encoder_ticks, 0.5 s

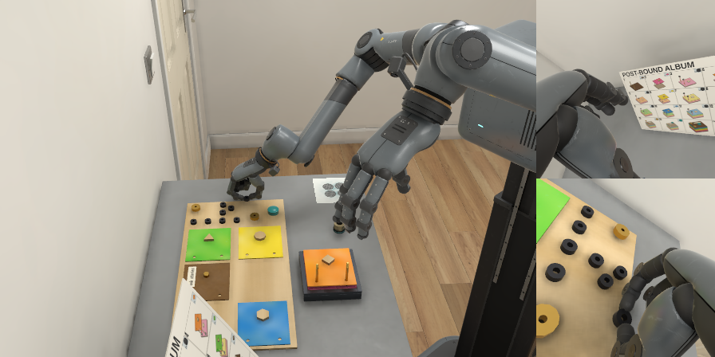R joints -25 70 -19 92 14 -35 91, 377 -608 871, 1 1 -100, 66 -75 -1, 5, tips 17 30 107, 25 58 109, 6 44 67, -13 41 59. L joints 98 57 -64 86 -102 85 -129, 604 59 1367, 0 0 -100, -100 0 0, 96, tips 17 13 122, 29 -106 123, 6 -107 125, -18 -107 121. Torso joints 817. Base. Camera 1103 477 1858, -49 -66 -58, -79 61 -3
1761,2850,1835,3097,2210,1646,3085,5,17,30,107,25,58,109,6,44,67,-13,41,59,3168,2696,1316,3026,883,3012,577,96,17,13,122,29,-106,123,6,-107,125,-18,-107,121,817,0,0,2048

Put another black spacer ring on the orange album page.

1565,3012,2011,3303,2290,1626,3086,1,17,32,106,25,55,107,6,44,68,-13,41,59,3168,2696,1316,3025,883,3012,576,96,17,13,122,29,-106,123,6,-107,125,-18,-107,121,817,0,0,2048
